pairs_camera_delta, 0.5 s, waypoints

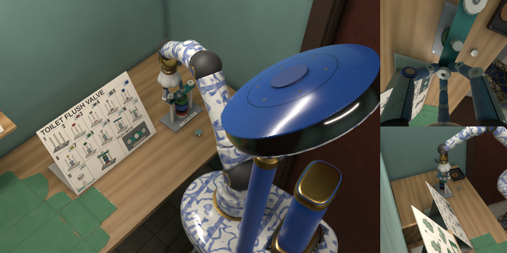R -79 -120 1770, 0 62 78, 59 63 -50, 21, tips 0 -18 145, 16 9 146, -17 10 146. Base. Camera 1472, 0 -63 -78

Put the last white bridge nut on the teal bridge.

position x=+1 y=-3 z=-2 rotation rx=+0.0 ry=-1.2 rz=-1.6 grip=+2 thumb thumb_x=+0 thumb_y=-1 thumb_z=+0 index index_x=+1 index_y=+1 index_z=+0 middle middle_x=-1 middle_y=+1 middle_z=+0 | base forward=+0 left=+0 turn_left=+0.0
